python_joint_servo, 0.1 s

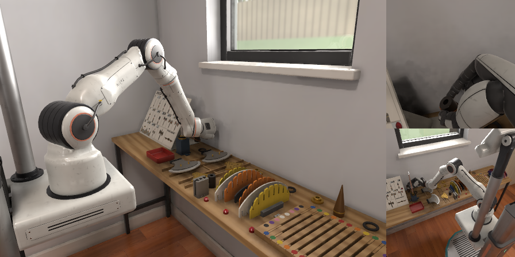R joints -23 56 91 141 47 -103, 758 440 112, 15 89 -42, 99 -17 0, 14, tips 21 41 176, 22 90 178, 10 64 89, -14 61 79, -31 60 72. Torso joints 496. Base. Camera -50 -785 555, 51 81 -29, 84 -55 -4
arm.servo_j([-0.401, 0.981, 1.592, 2.465, 0.813, -1.795])
arm.gripper.move(0.014)
arm.move_thumb(0.021, 0.041, 0.176)
arm.move_index(0.022, 0.090, 0.178)
arm.move_middle(0.010, 0.064, 0.089)
arm.move_ring(-0.014, 0.061, 0.079)
arm.move_little(-0.031, 0.060, 0.072)
torso.move(0.496)
base.move(0.000, 0.000, 0.000)

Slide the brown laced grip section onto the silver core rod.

arm.servo_j([-0.393, 0.924, 1.638, 2.442, 0.813, -1.785])
arm.gripper.move(0.000)
arm.move_thumb(0.023, 0.055, 0.172)
arm.move_index(0.023, 0.076, 0.174)
arm.move_middle(0.009, 0.064, 0.089)
arm.move_ring(-0.014, 0.062, 0.079)
